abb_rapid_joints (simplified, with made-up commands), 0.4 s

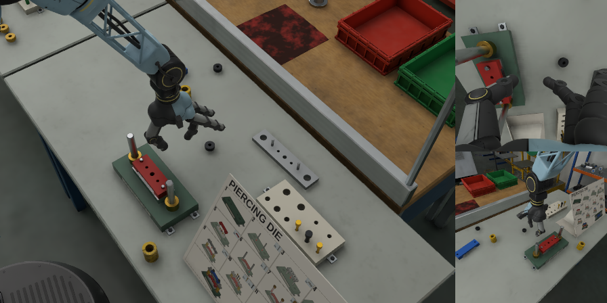R joints 0 35 5 116 -6 27 8, 648 41 975, 3 0 -100, 100 3 3, 49, tips 0 -37 176, 30 122 159, 0 35 178, -30 124 157. Torso joints 607. Base. Camera 389 -820 2118, 26 54 -80, 90 -43 0
MoveAbsJ [-0.1,34.6,4.8,116.4,-6.3,27.4,8.0], v10, fine, tool0;
g_MoveTo 49.2;
Set_thumb [0.0,-37.5,175.7];
Set_index [30.3,122.3,159.3];
Set_middle [0.0,35.0,178.1];
Set_ring [-30.3,124.1,157.3];
Set_torso [606.7];
Set_base [0.0,0.0,0.0];

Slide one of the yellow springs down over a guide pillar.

MoveAbsJ [-8.4,39.8,4.5,107.1,-5.4,31.1,14.3], v300, fine, tool0;
g_MoveTo 48.5;
Set_thumb [0.0,-37.4,175.7];
Set_index [30.3,124.4,156.9];
Set_middle [0.0,34.9,178.0];
Set_ring [-30.3,124.0,157.2];
